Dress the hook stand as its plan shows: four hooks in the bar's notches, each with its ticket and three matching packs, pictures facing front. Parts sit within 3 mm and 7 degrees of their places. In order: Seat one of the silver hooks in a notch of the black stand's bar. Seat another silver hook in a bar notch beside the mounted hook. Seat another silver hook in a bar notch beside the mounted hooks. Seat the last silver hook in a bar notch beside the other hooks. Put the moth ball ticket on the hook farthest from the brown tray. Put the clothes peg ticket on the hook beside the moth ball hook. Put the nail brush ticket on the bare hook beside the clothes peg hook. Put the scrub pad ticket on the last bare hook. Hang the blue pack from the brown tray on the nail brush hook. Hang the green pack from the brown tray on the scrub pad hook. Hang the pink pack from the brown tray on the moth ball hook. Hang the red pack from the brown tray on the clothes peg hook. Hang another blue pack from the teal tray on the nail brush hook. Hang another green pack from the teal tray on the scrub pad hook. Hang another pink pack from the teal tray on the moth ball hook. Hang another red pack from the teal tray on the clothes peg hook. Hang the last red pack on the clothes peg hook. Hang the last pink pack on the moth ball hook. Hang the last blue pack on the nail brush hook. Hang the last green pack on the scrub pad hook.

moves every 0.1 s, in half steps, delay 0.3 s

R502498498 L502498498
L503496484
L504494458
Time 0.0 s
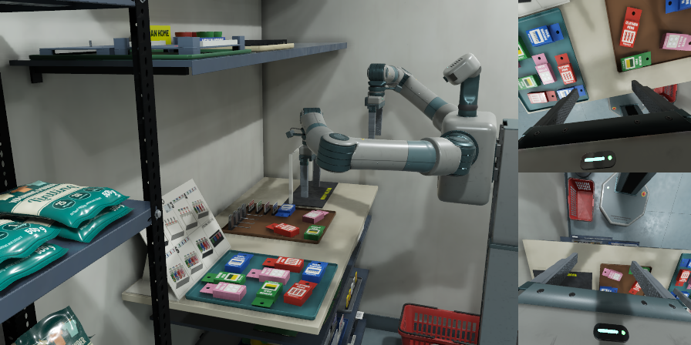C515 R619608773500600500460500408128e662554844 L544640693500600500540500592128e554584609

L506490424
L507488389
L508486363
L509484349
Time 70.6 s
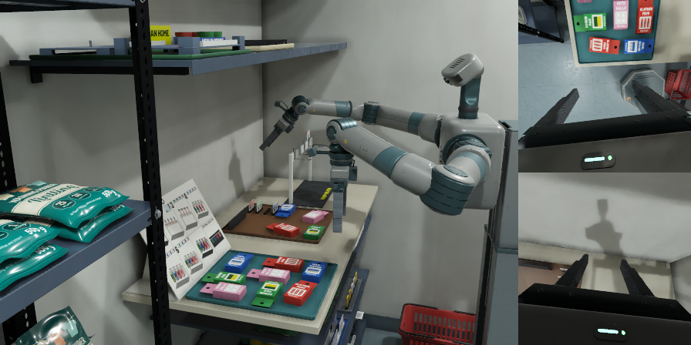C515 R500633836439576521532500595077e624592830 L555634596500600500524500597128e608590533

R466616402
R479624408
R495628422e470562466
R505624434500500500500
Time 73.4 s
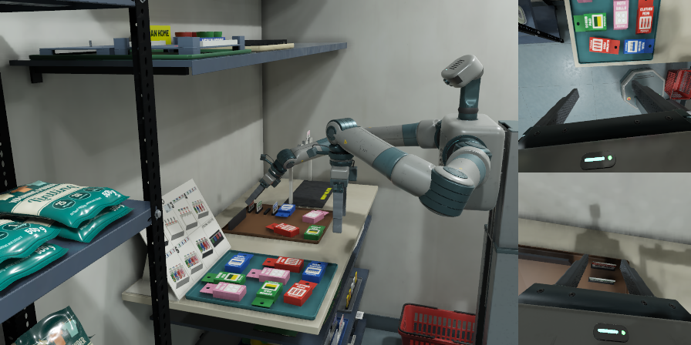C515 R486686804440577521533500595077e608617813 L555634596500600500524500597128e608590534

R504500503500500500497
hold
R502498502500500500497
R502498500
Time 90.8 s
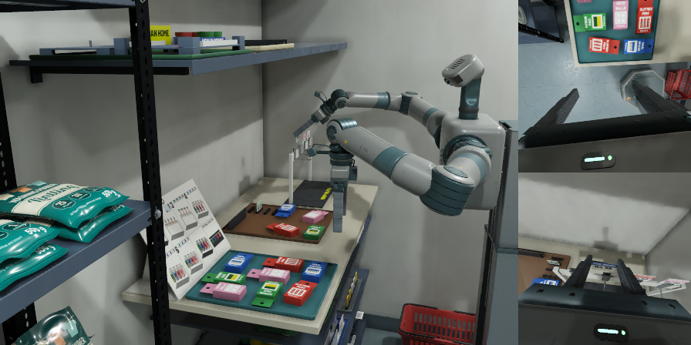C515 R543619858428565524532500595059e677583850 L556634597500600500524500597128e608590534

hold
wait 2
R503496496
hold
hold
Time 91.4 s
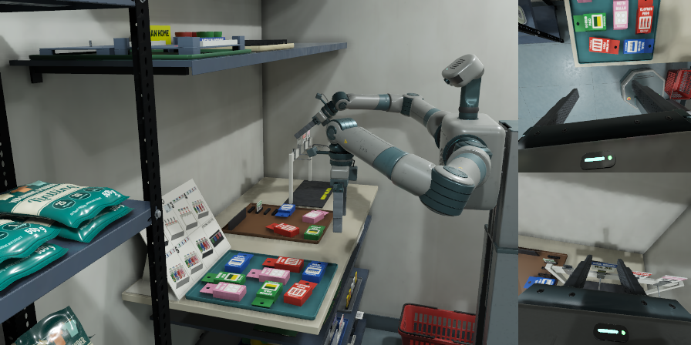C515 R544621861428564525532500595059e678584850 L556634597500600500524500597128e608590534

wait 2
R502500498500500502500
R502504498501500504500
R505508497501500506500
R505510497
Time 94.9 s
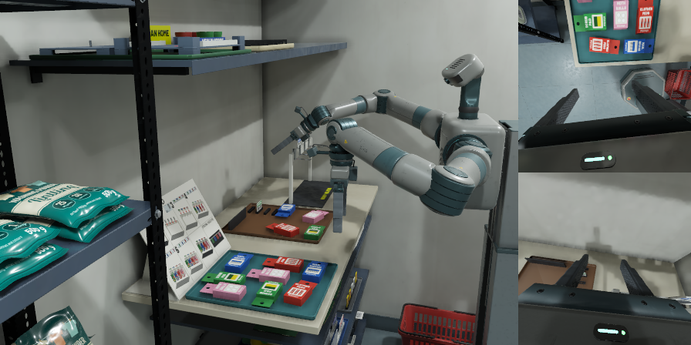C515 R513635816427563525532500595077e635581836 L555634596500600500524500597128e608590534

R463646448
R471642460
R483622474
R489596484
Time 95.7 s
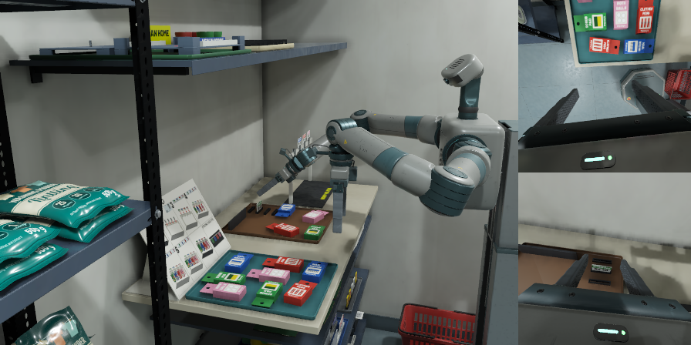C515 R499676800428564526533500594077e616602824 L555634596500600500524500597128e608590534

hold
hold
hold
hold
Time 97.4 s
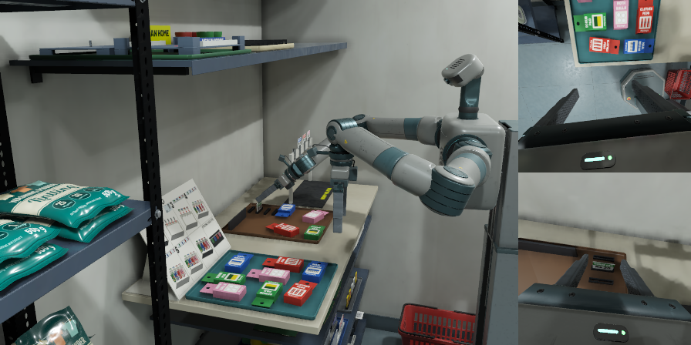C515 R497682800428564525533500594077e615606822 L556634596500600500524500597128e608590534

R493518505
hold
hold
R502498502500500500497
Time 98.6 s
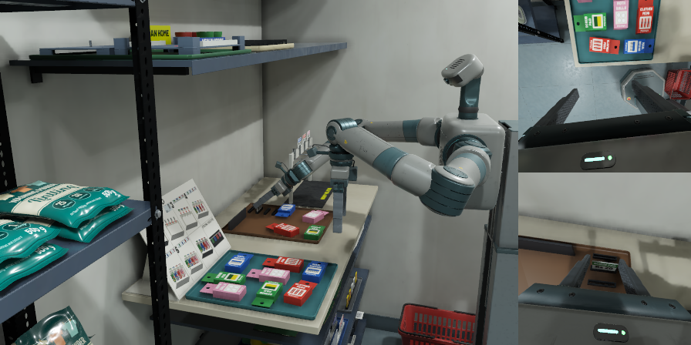C515 R495688801428564526533500594068e613609820 L555634596500600500524500597128e608590534

R502498500
R502498500498500500497
hold
R502498500500500500497
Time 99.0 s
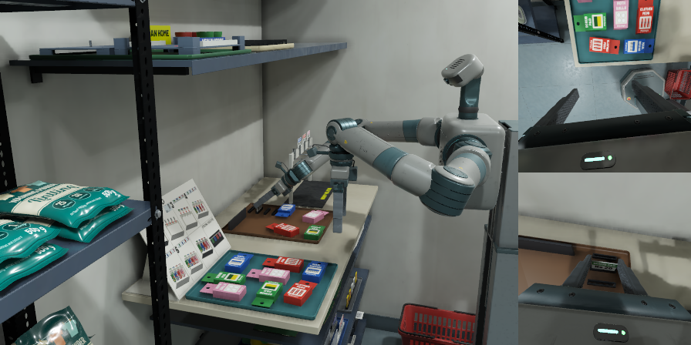C515 R495688801428564526533500594062e613609820 L555634596500600500524500597128e608590534

hold
hold
hold
R504472501
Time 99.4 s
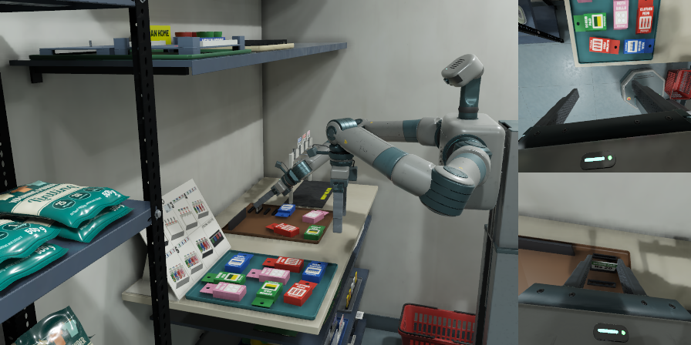C515 R495688801428565525533500594060e613609820 L555634596500600500524500597128e608590534

R504444501
R511406498
R519382496e518424522
R530362492e526412525
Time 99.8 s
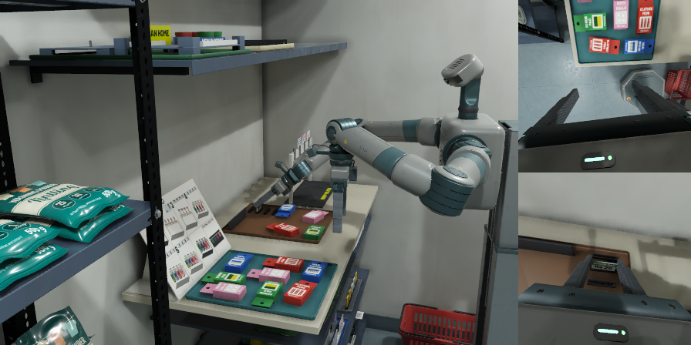C515 R495686801428564526533500594059e613609820 L555634596500600500524500597128e608590534

R536352491e532406526
R543348488498498500500
R545346486
R549346487
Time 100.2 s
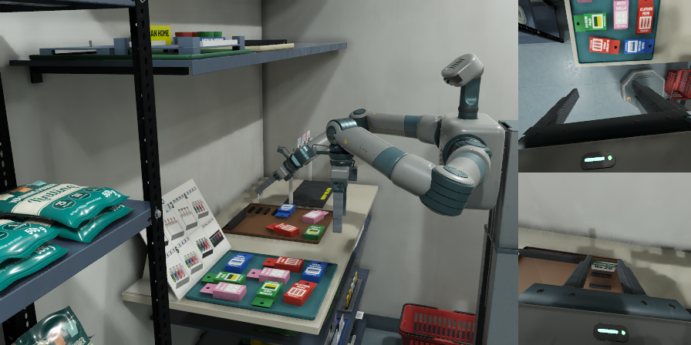C515 R497668800428564525533500594059e615598823 L555634596500600500524500597128e608590533

R553348490
R554348492
R559352501e550420516
R566370527
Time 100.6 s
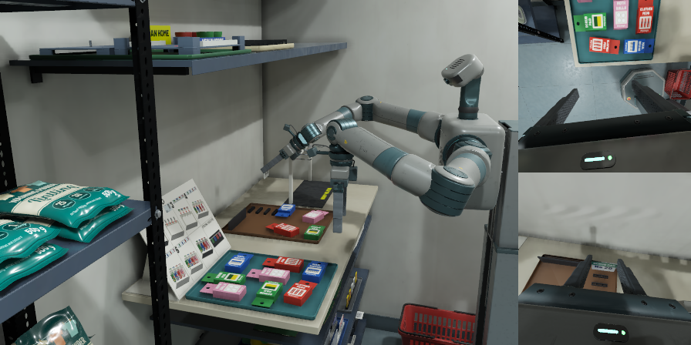C515 R505640798427564524532500595059e624581829 L555634596500600500524500597128e608590534

R572394559500500500500
R576432594
R577466619
R578488635
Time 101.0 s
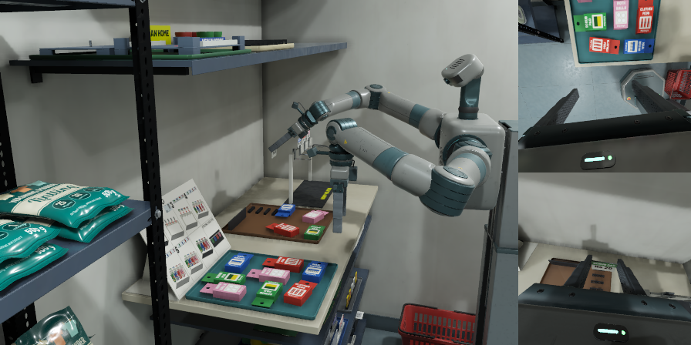C515 R515619800427564525532500595059e634570833 L555634596500600500524500597128e608590534

R577498639500498500500
R572504634e609534545
R567512621e595532534
R550528589
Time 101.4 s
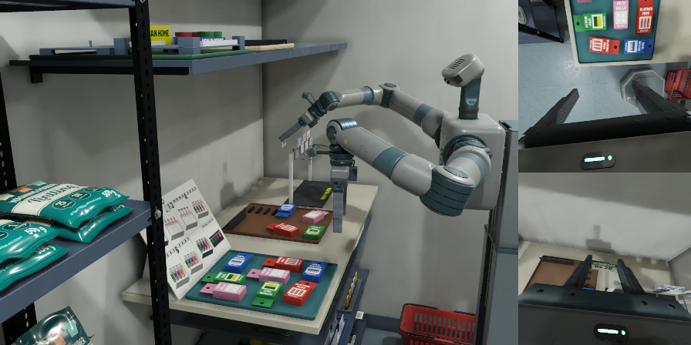C515 R526615817427564524532500595059e648572840 L556634596500600500524500597128e608590534

R534540557
R517532528
hold
R504506503
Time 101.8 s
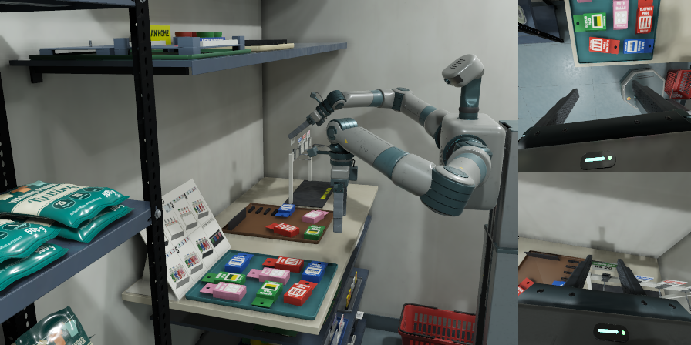C515 R536618836427564523531500595059e666578847 L556634597500600500524500597128e608590534

hold
hold
hold
hold
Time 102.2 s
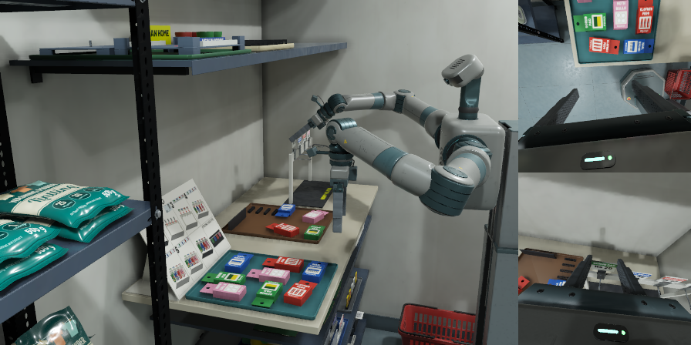C515 R537621838427564524531500595059e667580848 L555634597500600500524500597128e608590534

hold
R501498496
hold
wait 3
R504500501
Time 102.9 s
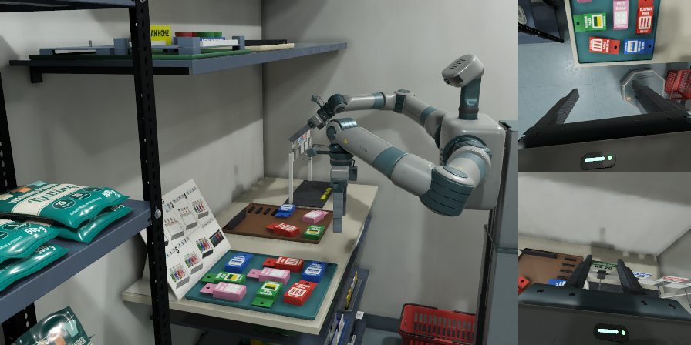C515 R536621838427564524531500595059e667580848 L556634597500600500524500597128e608590534

R506504499502502502500
R506506499503502505500
R507510497
R504510499
R504512499
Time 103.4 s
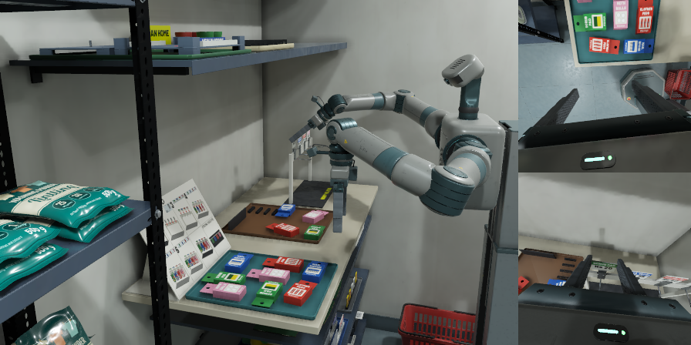C515 R537622837427563525532500595059e667580848 L556634597500600500524500597128e608590534

R504514499
R504514499
R504512499
R504510501
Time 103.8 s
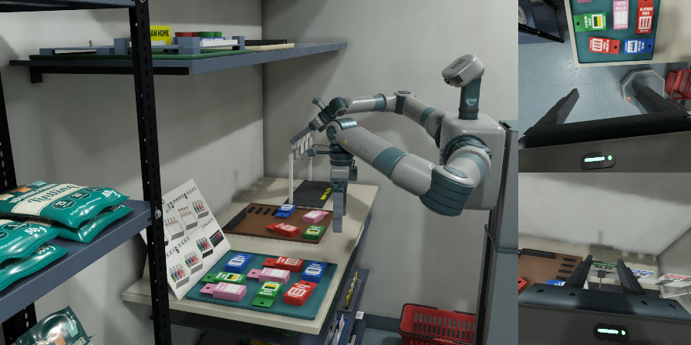C515 R537623837426562525532500595059e668581848 L556634597500600500524500597128e608590534

hold
R502504498500500500518
R502500498
hold
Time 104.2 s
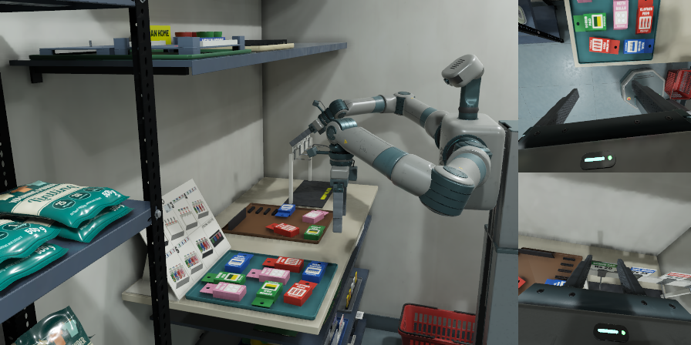C515 R537626837426562525532500595059e668582848 L555634597500600500524500597128e608590534

hold
hold
hold
R509472498
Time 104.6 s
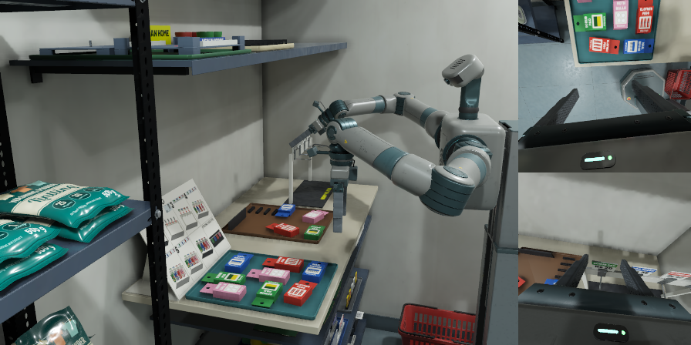C515 R537626837426562525532499595077e668582848 L556634597500600500524500597128e608590534

R514450492500500500527
R523450466497500495500
R529476434495500485500
R531522410488500465500e448460482
R534560399482500446500e416452470
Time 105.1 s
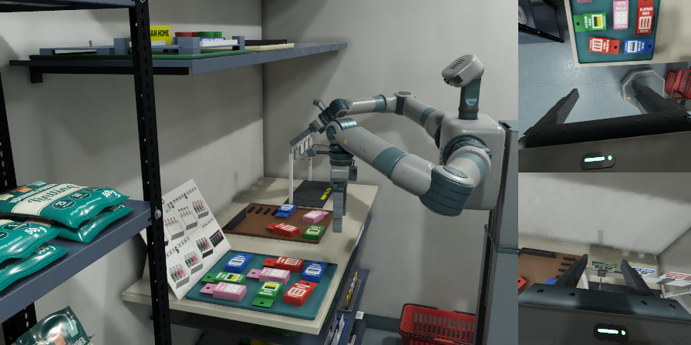C515 R538623837426562525532500595095e669582848 L555634597500600500524500597128e608590534

R535588401477500430500e394452459
R535596401474500424500
R534600405472500421500
R530602406474500424500
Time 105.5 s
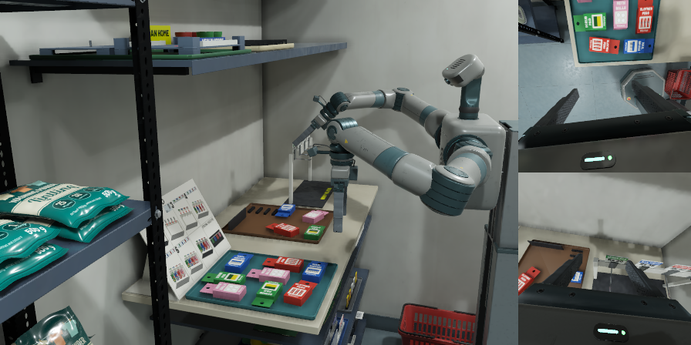C515 R542624825436574522532500595104e663576846 L556634597500600500524500597128e608590534

R515610409475500430500
R498618414479500441500e357534426
R469628427485500461500e371550429
R446632443494500478500e387562432
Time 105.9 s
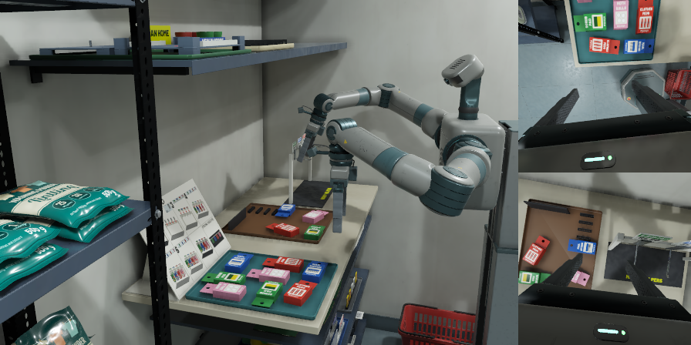C515 R548642808477597508532500595104e638573836 L555634596500600500524500597128e608590534

R424628463e399568432
R414618482
R417594496
R432570505
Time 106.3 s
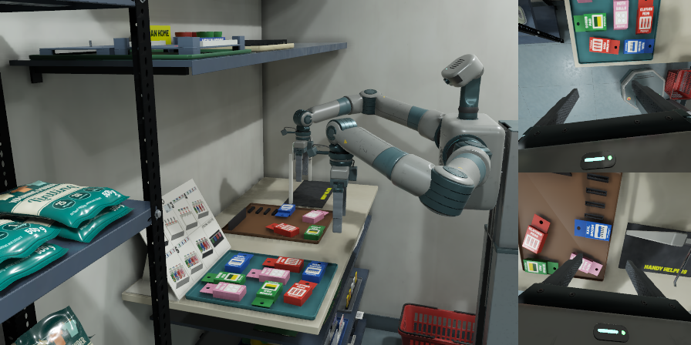C515 R544660797500600500532500595104e623578827 L555634596500600500524500597128e608590534

R456540508
hold
hold
hold
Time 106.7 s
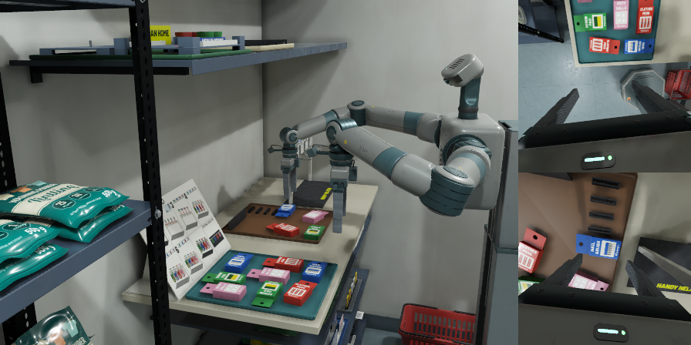C515 R530677795502600500532500595104e610589817 L555634596500600500524500597128e608590534

hold
hold
hold
hold
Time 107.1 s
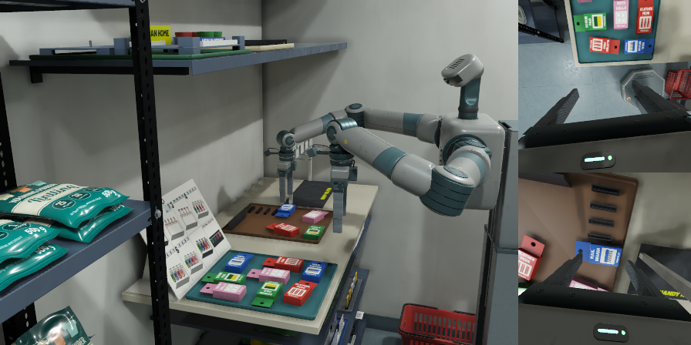C515 R528679795500600500532500595104e608591816 L556634596500600500524500597128e608590533

R502498502
hold
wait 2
R504520503
R506542501
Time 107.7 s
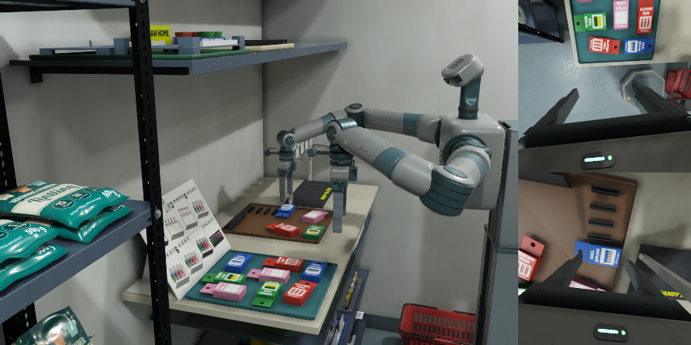C515 R527680796500600500532500595104e608591816 L555634596500600500524500597128e608590534

R506558501
R504556501e492532490
R504550501e492528490
R504542501e492524490
R504528501
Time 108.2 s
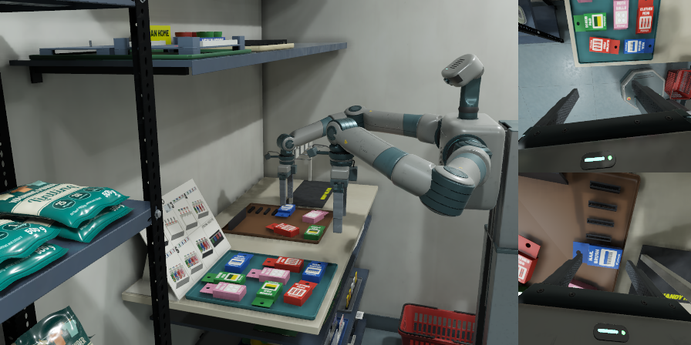C515 R528686796500600500532500595104e607596815 L555634596500600500524500597128e608590534

hold
hold
R502500502498500502497
hold
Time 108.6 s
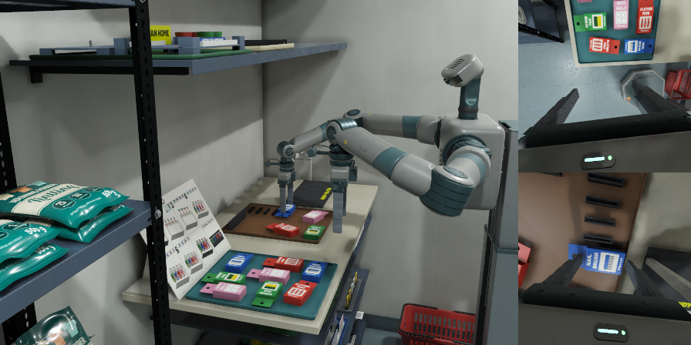C515 R528693796500600500532500595104e607598815 L555634596500600500524500597128e608590534

R502498502500500502497
R502498500500500500500
R502498500500500500497
hold
